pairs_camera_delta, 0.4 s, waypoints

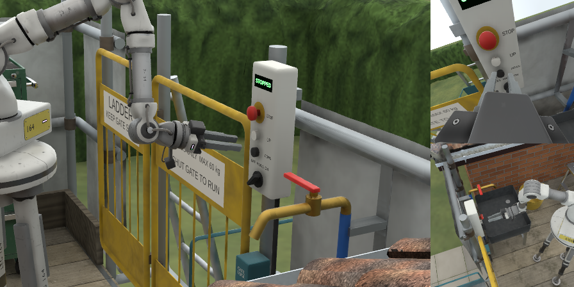R 48 -1 1787, 90 12 42, 27 60 -75, 25. Camera 1537, 3 -96 -29

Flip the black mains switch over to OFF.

position x=+9 y=+90 z=+24 rotation rx=+22.3 ry=+0.5 rz=+2.1
